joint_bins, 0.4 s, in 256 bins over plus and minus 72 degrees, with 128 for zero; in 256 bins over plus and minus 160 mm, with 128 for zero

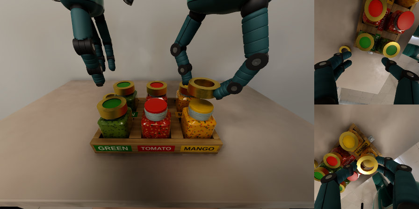R joints 99 51 -78 119 97 -84 -141, 359 -77 127, 1 -1 -100, -66 -75 0, 40, tips 0 -28 145, 12 28 146, -12 29 146. L joints 98 55 -79 109 -81 85 -92, 414 111 130, -1 0 -100, -97 -23 1, 70, tips 0 44 145, 12 -43 147, -12 -43 147. Torso joints 482. Base. Head 0 35. Camera 196 0 195, 82 0 -57, 0 -100 0

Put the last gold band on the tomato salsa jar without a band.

128 126 129 136 128 128 111 51 128 128 128 128 128 128 128 128 128 127 127 125 109 127 126 179 143 128 128 128 128 128 128 128 128 128 127 128 128 128 128 128
